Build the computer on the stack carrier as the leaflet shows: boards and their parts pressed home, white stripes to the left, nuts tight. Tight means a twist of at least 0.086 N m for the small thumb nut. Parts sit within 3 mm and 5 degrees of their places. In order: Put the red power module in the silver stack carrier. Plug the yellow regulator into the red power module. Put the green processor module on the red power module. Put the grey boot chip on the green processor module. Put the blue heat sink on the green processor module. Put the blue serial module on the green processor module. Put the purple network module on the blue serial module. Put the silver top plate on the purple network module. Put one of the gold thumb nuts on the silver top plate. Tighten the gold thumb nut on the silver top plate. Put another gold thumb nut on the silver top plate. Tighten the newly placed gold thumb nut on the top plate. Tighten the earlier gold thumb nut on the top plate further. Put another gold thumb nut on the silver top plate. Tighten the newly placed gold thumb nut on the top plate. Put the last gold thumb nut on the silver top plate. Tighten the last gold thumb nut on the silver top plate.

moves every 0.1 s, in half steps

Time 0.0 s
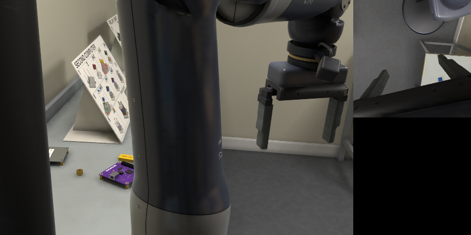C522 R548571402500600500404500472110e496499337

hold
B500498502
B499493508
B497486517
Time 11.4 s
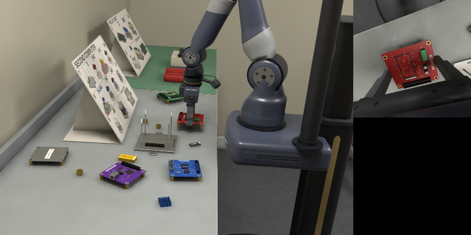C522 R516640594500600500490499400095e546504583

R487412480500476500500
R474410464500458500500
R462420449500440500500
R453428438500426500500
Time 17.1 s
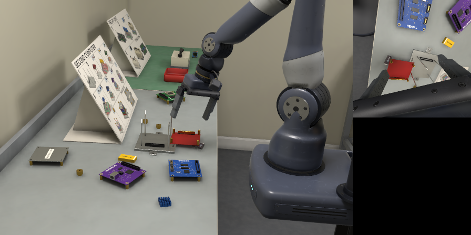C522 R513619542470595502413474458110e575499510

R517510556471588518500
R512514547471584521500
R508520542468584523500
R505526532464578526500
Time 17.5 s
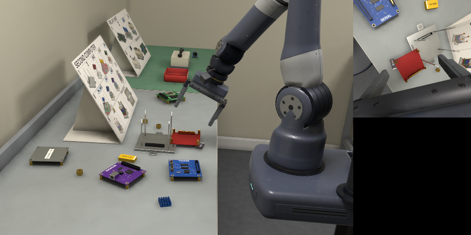C522 R516622553457590504413458527110e572500516

R503530526461574528500
R502530522460572530500
R502532522455570531500
R502530522454566532500
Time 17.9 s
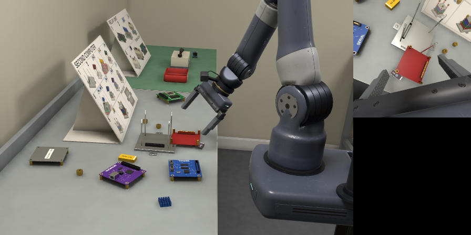C522 R516629558440580504453461579110e567504530

R502530522451564532500
R501526520451556529500
R501524517453550528500
R502518512465534520500
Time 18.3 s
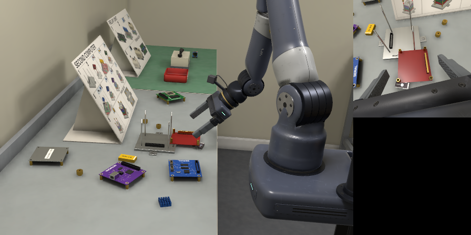C522 R516635563426567506500490600110e565513549

R501510507479520512500
R500504503491510508500
hold
hold
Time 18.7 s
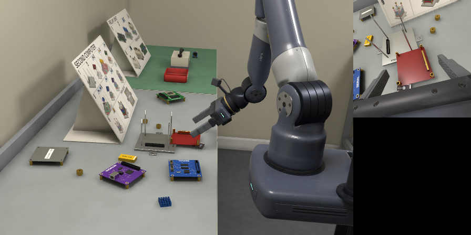C522 R516637564422563507510501600110e565516554

hold
R497508497
R493520495
R493532495
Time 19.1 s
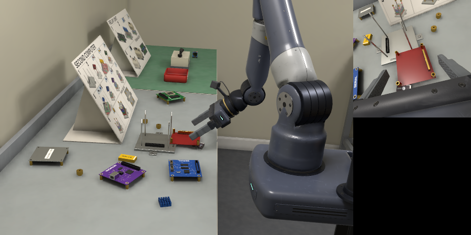C522 R516640563422563507510500600110e563518556

R495540497
R499536498502498499500
R500524500
R502512499
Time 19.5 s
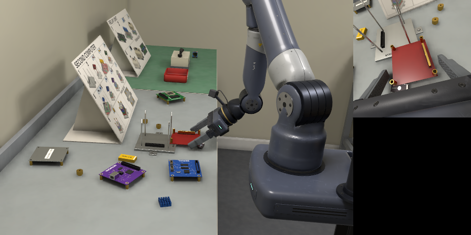C522 R515647563423563507509500600110e559525563

hold
hold
R499498498500500500470
hold
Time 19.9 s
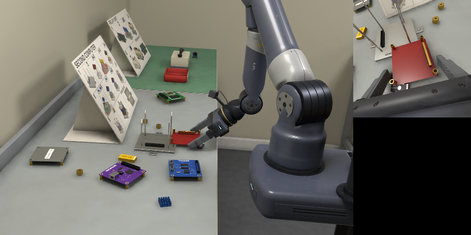C522 R515647563423563507509500600100e559526564

hold
hold
hold
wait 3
R508488501
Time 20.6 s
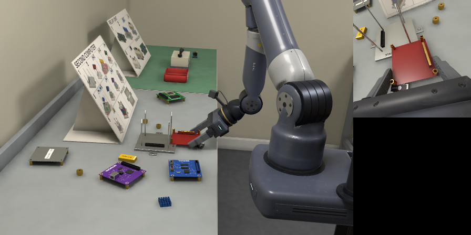C522 R515647563423563507509500600089e559526564

R518472503503498500500
R530446509516488500500
R539426517537474501500
R539428523561458500500
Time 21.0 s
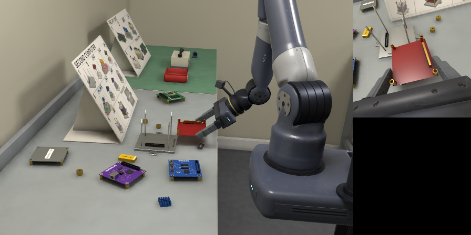C522 R520638565422562507502491600089e569516555

R530436527578446499500
R513444536586442498500
R497454544588444498500
R474466554588446498500
